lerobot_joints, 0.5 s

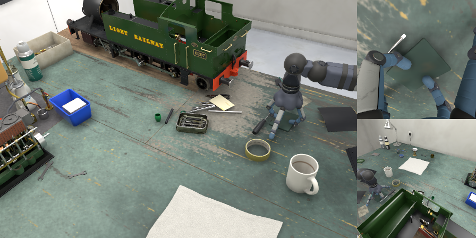R joints 1 49 53 0 -102 -166, 547 -13 4, 0 0 -100, -97 26 0, 35, tips 0 -24 132, 115 0 129, 1 27 133, -114 0 129. Torso joints 460. Base. Camera 551 956 849, 30 -68 -67, -93 -35 -6
{"j1.pos": 1.4, "j2.pos": 49.3, "j3.pos": 52.7, "j4.pos": -0.2, "j5.pos": -102.1, "j6.pos": -166.1, "grip.pos": 23, "thumb_x.pos": 0.0, "thumb_y.pos": -24.1, "thumb_z.pos": 132.4, "index_x.pos": 114.5, "index_y.pos": 0.0, "index_z.pos": 129.0, "middle_x.pos": 0.7, "middle_y.pos": 26.7, "middle_z.pos": 133.0, "ring_x.pos": -114.3, "ring_y.pos": 0.0, "ring_z.pos": 129.1, "t1.pos": 459.9, "forward.pos": 0.0, "left.pos": 0.0, "turn_left.pos": 0.0}

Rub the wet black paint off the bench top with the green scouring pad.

{"j1.pos": -2.0, "j2.pos": 47.7, "j3.pos": 55.9, "j4.pos": -0.4, "j5.pos": -103.5, "j6.pos": -162.5, "grip.pos": 24, "thumb_x.pos": 0.0, "thumb_y.pos": -26.9, "thumb_z.pos": 133.6, "index_x.pos": 114.6, "index_y.pos": 0.0, "index_z.pos": 128.9, "middle_x.pos": -0.5, "middle_y.pos": 25.2, "middle_z.pos": 133.4, "ring_x.pos": -114.4, "ring_y.pos": 0.0, "ring_z.pos": 129.0, "t1.pos": 459.8, "forward.pos": 0.1, "left.pos": 0.0, "turn_left.pos": 0.0}
